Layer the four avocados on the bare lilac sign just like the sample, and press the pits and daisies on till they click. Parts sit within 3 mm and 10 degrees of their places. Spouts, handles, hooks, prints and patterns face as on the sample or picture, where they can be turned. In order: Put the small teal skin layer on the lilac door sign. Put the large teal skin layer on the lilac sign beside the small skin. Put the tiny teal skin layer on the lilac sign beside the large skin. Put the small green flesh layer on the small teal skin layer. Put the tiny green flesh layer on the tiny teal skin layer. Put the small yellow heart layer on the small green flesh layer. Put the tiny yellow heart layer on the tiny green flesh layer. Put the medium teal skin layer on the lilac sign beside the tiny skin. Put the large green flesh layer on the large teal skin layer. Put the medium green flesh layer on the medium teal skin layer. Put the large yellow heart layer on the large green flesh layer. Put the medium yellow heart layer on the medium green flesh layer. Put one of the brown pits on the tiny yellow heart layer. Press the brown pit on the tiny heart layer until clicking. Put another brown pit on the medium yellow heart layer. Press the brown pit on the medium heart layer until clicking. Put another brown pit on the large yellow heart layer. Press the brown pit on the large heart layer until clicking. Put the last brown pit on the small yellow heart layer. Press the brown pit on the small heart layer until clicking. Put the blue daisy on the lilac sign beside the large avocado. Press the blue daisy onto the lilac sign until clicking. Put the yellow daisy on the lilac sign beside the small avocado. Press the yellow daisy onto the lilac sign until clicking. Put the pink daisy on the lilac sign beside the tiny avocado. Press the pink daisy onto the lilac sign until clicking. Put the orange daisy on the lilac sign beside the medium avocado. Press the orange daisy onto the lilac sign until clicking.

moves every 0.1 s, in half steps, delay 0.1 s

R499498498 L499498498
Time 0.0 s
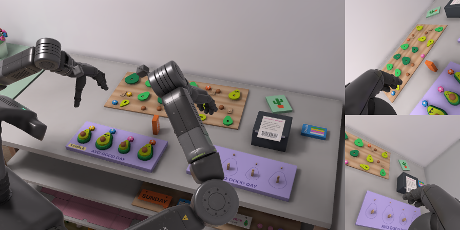C539 R502692477500600500566500576096t515488623i521606624m504606625r487607622l472604602e511684395 L424701522500600500435500424096t515512623i521394624m504394625r487393622l472396602e339689518

B504501497
B513502489
B525504478
B537506469
B547508461
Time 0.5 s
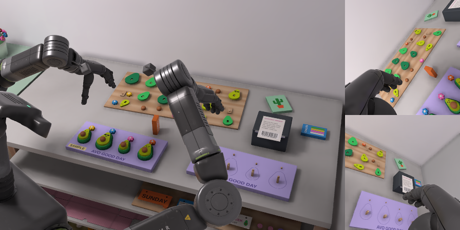C539 R508691477500600500569500573096t515488623i521606624m504606625r487607622l472604602e514684396 L433701525501600500432500427096t515512623i521394624m504394625r487393622l472396602e346689524

B554508456
B556508453
B554508455
B549507459
B541506465
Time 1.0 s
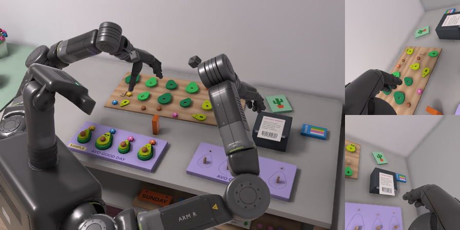C539 R538692481500600499579501561096t515488623i521606624m504606625r487607622l472604602e528684398 L471702540500600500421500439096t515512623i521394624m504394625r487393622l472396602e382689550

B530504474
B518503484
hold
hold
hold
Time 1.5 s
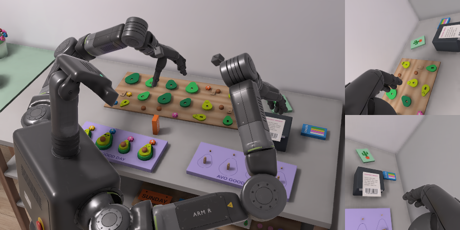C539 R549692479500600500583500555096t515488623i521606624m504606625r487607622l472604602e536684397 L486701543500600500417500444096t515512623i521394624m504394625r487393622l472396602e403689562

hold
hold
hold
hold
hold
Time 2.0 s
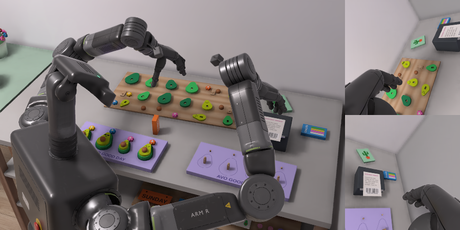C539 R549692479500600500583501556096t515488623i521606624m504606625r487607622l472604602e536684398 L486702543500600500417500444096t515512623i521394624m504394625r487393622l472396602e403689562

R497496497 L497496497
L499498498
Li501500500m501500500r500516501l500505502
Li502500500r500543492l502529507
Li502500500m502500500r502562465l506558491
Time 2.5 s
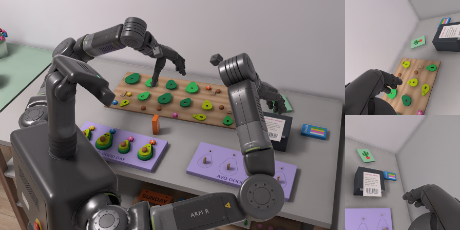C539 R549692479500600500583500556096t515488623i521606624m504606625r487607622l472604602e536684398 L486702543500600500417500444096t515512623i522395624m504394625r487403623l472400604e403689562

Lr503548448l507558463
Ll505533455
Ll501507467
Lr500500495l500500489
Lt500499500i501505501m500502500r500499495l500499495
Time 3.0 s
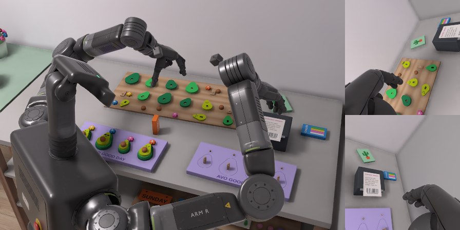C539 R549692479500600500583500556096t515488623i521606624m504606625r487607622l472604602e536684398 L486702543500600500417500444096t515512623i523394624m506394625r490461570l479461563e403689562

L499504511500502500500t500493501i501510501m500507500
L499514527500504500500t500489501i500514501m500512500
L499528554500506500500t500486501i500512500m500512500
L498540575500510500500t500487500i500511500m500512500
L498548590500512500500t500488500i500511500m500512500
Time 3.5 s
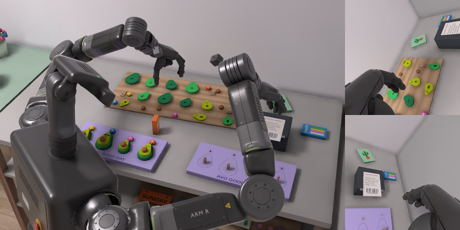C539 R549692479500600500583500556096t515488623i521606624m504606625r487607622l472604602e536684398 L486706551500600500415500447075t515499624i524411626m506407625r490460566l478461560e400691562

L498552596500514500500t500493500i500505500m500511500
L499552598502514499500t500494500i500504500m500505500
L499554600501514498500t500498500i500501500m500501500
L499552598501514498500t500489499i500506499m500504499r500500499l501500499
L499552600500512500500t500498500i500501500m500502500r499500500l501500500e496514499
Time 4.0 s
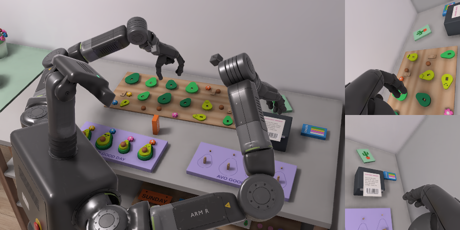C539 R549692479500600500583500556096t515488623i521606624m504606625r487607622l472604602e536684398 L487720576500600499409500458055t515488624i524419626m506418625r490460566l478461560e392699563

L501552599500512500500t500493500i500504500m500505500r500500499l500500499
L500552598502514499500t500503500i500498500m500500501r500500501l500500501
L499556592502514499500m500499500
L501556583502512499500t500504500
L501554562502508499500
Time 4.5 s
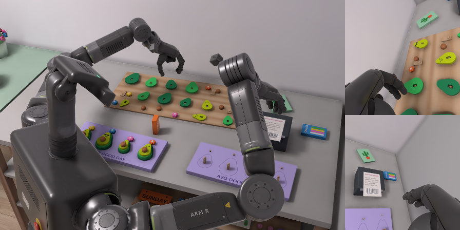C539 R549692479500600500583500556096t515488623i521606624m504606625r487607622l472604602e536684398 L487734601500600499405499469050t515486624i524420625m506420625r490460566l479461560e394703563

L500552544502506499500
L498540523
R499498496 L498530509
L498514501502500499500
hold
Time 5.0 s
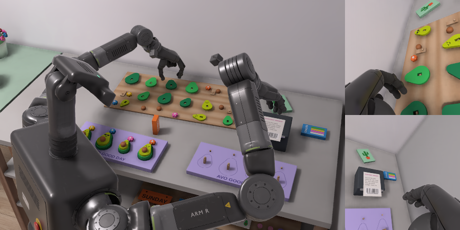C539 R549692479500600500583500556096t515488623i521606624m504606625r487607622l472604602e536684398 L487745610500600500404500472052t515487624i524420625m506420625r490460566l479461560e400707562

hold
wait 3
L500494494
hold
hold
hold
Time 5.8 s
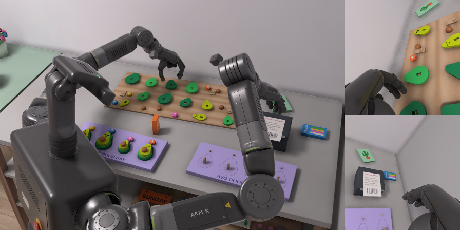C539 R549692479500600500583500556096t515488623i521606624m504606625r487607622l472604602e536684398 L487745609500600500404500472052t515487624i524420625m506420625r490460566l479461560e399708562

L498508499
L498522501
L498530501
L500530500
L499524498500498500500
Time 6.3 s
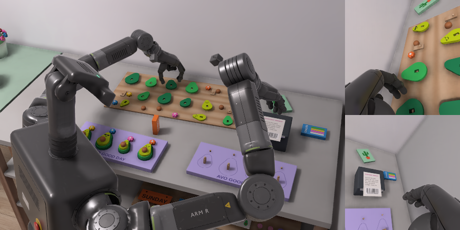C539 R549692479500600500583500556096t515488623i521606624m504606625r487607622l472604602e536684398 L487750610500600500404500472052t515487624i524420625m506420625r490460566l479461560e399709562

L499518498
L499514496
L499514496
hold
L499500498
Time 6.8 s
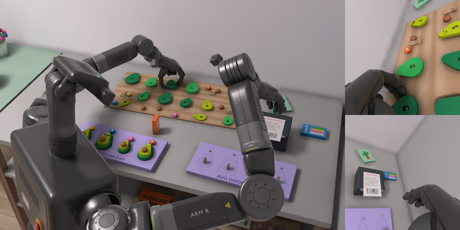C539 R549692479500600500583500556096t515488623i521606624m504606625r487607622l472604602e536684398 L487755610500600500404500471052t515487624i524420625m506420625r490460566l479461560e399712562

hold
Lt500494500i500505500m500505500
hold
Li500505500m500505500
Lt500501500i500504500m500505500
Lt500498500i500501500m500501500
Lt500492499i500502500m500502499r500500498l500500498
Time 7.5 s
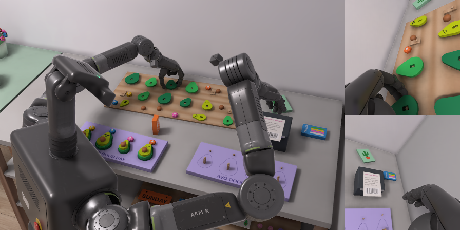C539 R549692479500600500583500556096t515488623i521606624m504606625r487607622l472604602e536684398 L487755610500600500404500471044t515484624i524425625m506425625r490460566l479461560e399712562

Lt501485498i499504500m500504499r500500497
Lt501485497i499506499m500506498l501500497
Lt501485497i499508498m500508498r500500497
Lr500500497l501499497
Lt501486498i499508499r500500497
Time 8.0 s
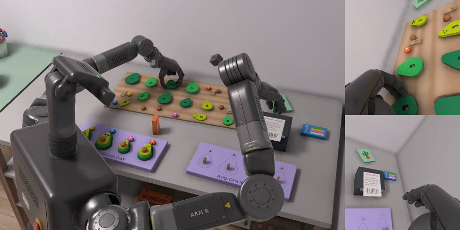C539 R549692479500600500583500556096t515488623i521606624m504606625r487607622l472604602e536684398 L487755610500600500404500471041t515481624i524425625m506425625r490460563l479460557e399712562

Lr500500497l500500498
Lr500500497l500500498
L499494498
L499480498r500499497l500499498
L500460494
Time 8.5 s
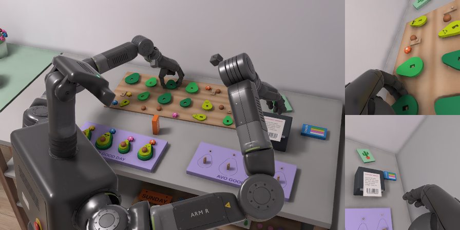C539 R549692479500600500583500556096t515488623i521606624m504606625r487607622l472604602e536684398 L487755610500600500404500471041t515481624i524425625m506426625r490460559l479460553e399712562

L503432482500502500500e497468503
L507416467500504500500r499499499l500499498e495464504
L514424440500508500500
L521448413500510500500
L525474395500512500500r500498499
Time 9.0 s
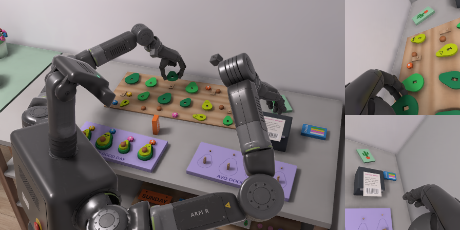C539 R549692479500600500583500556096t515488623i521606624m504606625r487607622l472604602e536684398 L489739601500600500403500475041t515481624i524425625m506426625r490459556l478458551e398706562

L527488389500512500500
L529498388500512500500
L529498388500512500500
L529498388498514501500e515500500
L529496388498514501500
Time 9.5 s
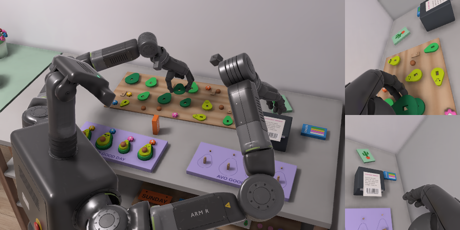C539 R549692479500600500583500556096t515488623i521606624m504606625r487607622l472604602e536684398 L496738574500600501401500485041t515481624i524425625m506426625r490457556l478458550e396706562

L529496388500514500500
L527498389500512500500
L528498386500512500500
L529498388500512500500
L529498388500514500500e552500492
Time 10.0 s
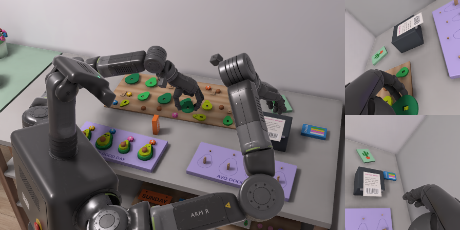C539 R549692479500600500583500556096t515488623i521606624m504606625r487607622l472604602e536684398 L503738546500600500400500496041t515481624i524425625m506426625r490457556l478458550e403707562

L529498388498514501500e556498491
L527496390498514499500
L527498390500512500500
L527496397500512500500
L524498402500510500500
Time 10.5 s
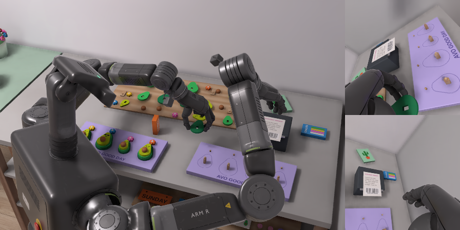C539 R549692479500600500583500556096t515488623i521606624m504606625r487607622l472604602e536684398 L510738518500600500400500508041t515481624i524425625m506426625r490457556l478458550e417708559

L518498418499510498500
L515498434500508500500
L510496454500506500500
L508496469
L501498483
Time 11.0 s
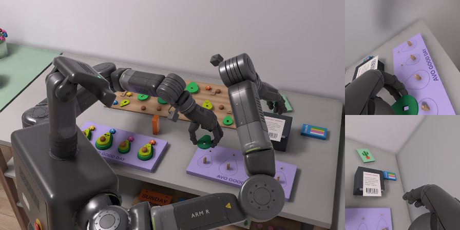C539 R549692479500600500583500556096t515488623i521606624m504606625r487607622l472604602e536684398 L514737501500600500401500515041t515481624i524425625m506426625r490457556l478458550e430708554

hold
hold
L498498501
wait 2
Lt500485497i500507499m500506499
L498498501
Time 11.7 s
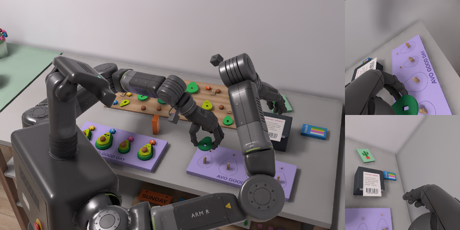C539 R549692479500600500583500556096t515488623i521606624m504606625r487607622l472604602e536684398 L514738500500600500401500515041t515481624i524425625m506426625r490457556l478458550e432708553

hold
hold
L498498501
Le498494501
hold
L499506496
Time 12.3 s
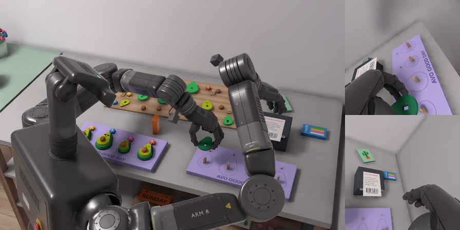C539 R549692479500600500583500556096t515488623i521606624m504606625r487607622l472604602e536684398 L514738500500600500401500515041t514481624i524425625m506425625r490457556l478458550e431708553

L497520490500498500500
L497532488500496500500
L497534488
L497532490500496500500
L498524492
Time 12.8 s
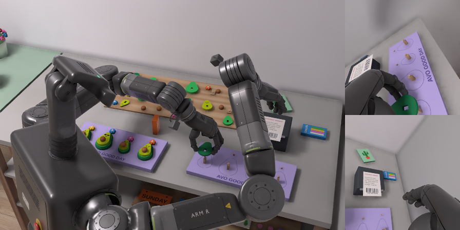C539 R549692479500600500583500556096t515488623i521606624m504606625r487607622l472604602e536684398 L514743498500600500401500513041t514481624i524425625m506425625r490457556l478458550e432710553

L499518496t502486498m500508498
L499512498
L498510501
L498508501
L498510501
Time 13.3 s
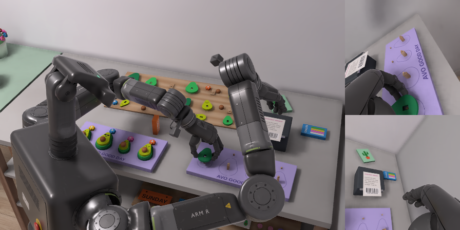C539 R549692479500600500583500556096t515488623i521606624m504606625r487607622l472604602e536684398 L514748498500600500401500512041t515481624i524425625m506425625r490457556l478458550e431713552

L498514499
L498516499
L498516499
L498512501t501493499i499504499m500503499
L498506499t500501500i500501500m500501500
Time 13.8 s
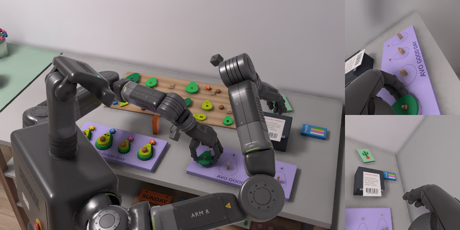C539 R549692479500600500583500556096t515488623i521606624m504606625r487607622l472604602e536684398 L514752498500600500401500512041t515481624i524425625m506425625r490457556l478458550e431715552

Li500499500m500499500
Lt500501500i500498500m500498500
Lt500502500i500498500m500497500
Lt500503500i500497500m500497500
Lt500504500i500497500m500496500
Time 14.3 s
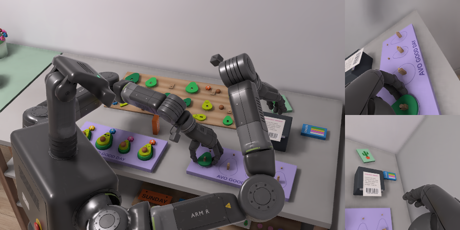C539 R549692479500600500583500556096t515488623i521606624m504606625r487607622l472604602e536684398 L514753498500600500401500512045t515483625i524423625m506423625r490457556l478458550e431716552

L500498500t500502500m500496500
Lt500501500m500496500
hold
hold
hold
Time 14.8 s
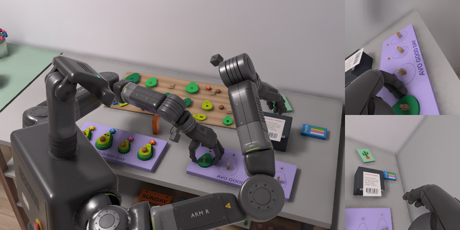C539 R549692479500600500583500556096t515488623i521606624m504606625r487607622l472604602e536684398 L514753498500600500401500512052t515486625i524420625m506419625r490457556l478458550e431716552

L498480501
L495458505m500500501
L486434523m500501500r500501502l500501501e485460515
L471426545t500503500i500497500m500499500r500502506l501502505
L456440573500502500500t500506500i500494500m500495500r500501504l500502504
L444468590m500495500r500503504l501501506
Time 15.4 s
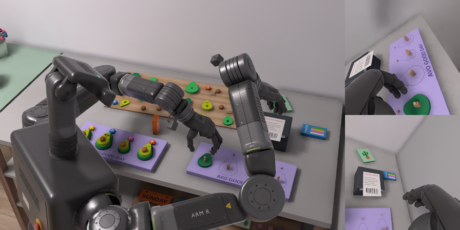C539 R549692479500600500583500556096t515488623i521606624m504606625r487607622l472604602e536684398 L512742502500600500401500512053t515487625i524419625m506419625r490458558l478459552e428709555

L441488602500502500500i499497500r500502504
L440494604l501501504
L440498604l500500502
L439498602500502500500r500500502
L439498602l500500501e410490507
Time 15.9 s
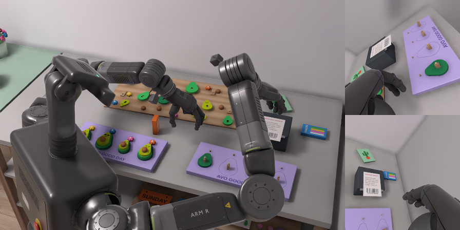C539 R549692479500600500583500556096t515488623i521606624m504606625r487607622l472604602e536684398 L498738527500600500401500513063t515492625i523414625m506414625r490461564l479461559e404708562

L439498602r500499501e419488502
L442496604r500499501e429490497
L441498602500502500500e436492493
L439498602
L439500602
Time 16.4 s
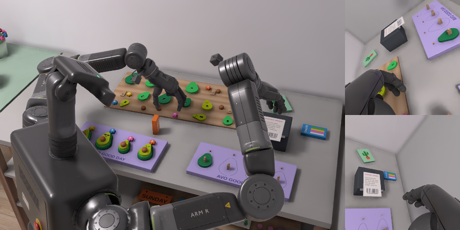C539 R549692479500600500583500556096t515488623i521606624m504606625r487607622l472604602e536684398 L483738554500600500401500515063t515492625i523414625m506414625r490460566l479461560e383706562

L440498604
L441498602501502502500
L441496602
L441496602
L441498602502502499500
